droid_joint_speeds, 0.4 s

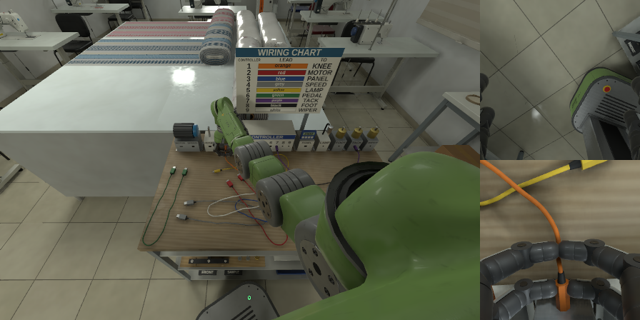R joints 9 56 2 34 143 116 74, 669 -286 31, -4 3 -100, 53 85 0, 0, tips 19 -7 131, 18 5 132, -18 13 129, -18 -10 129. L joints 54 -20 59 74 61 -149 119, 298 501 26, 0 0 -100, 38 -93 0, 126, tips 18 74 147, 18 -74 147, -18 -74 147, -18 74 147. Torso joints 720. Base. Head -30 50. Camera 96 -36 713, 56 -32 -76, -50 -87 0

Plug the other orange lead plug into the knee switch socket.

[-0.02, -0.32, 0.25, 0.28, -0.16, 0.29, -0.14, 1.00, 0.000, 0.000, 0.000, 0.000, 0.000, 0.000, 0.000, 0.000, 0.000, 0.000, 0.000, 0.000, 0.02, -0.01, 0.00, 0.01, 0.01, 0.00, -0.02, 0.00, 0.000, 0.000, 0.000, 0.000, 0.000, 0.000, 0.000, 0.000, 0.000, 0.000, 0.000, 0.000, 0.000, 0.001, 0.000, 0.000, 0.00, 0.00]
